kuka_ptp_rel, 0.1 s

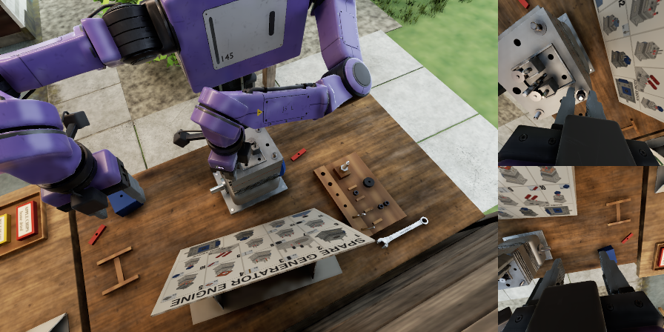R joints 133 87 68 119 -27 -136 85, 390 -383 1125, 0 0 -100, -1 -100 0, 60. L joints 68 -13 111 83 -58 -146 -163, 370 -161 1021, 0 0 -100, 77 -64 0, 22. Torso joints 796. Base. Camera 627 -217 1539, -43 16 -89, 43 90 -4

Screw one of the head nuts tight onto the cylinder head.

R: PTP_REL {A1 -0.02, A2 0.15, A3 -0.01, A4 0.12, A5 -0.10, A6 0.04, A7 -0.04}
L: PTP_REL {A1 1.80, A2 0.63, A3 -1.63, A4 0.17, A5 -0.09, A6 3.25, A7 10.32}
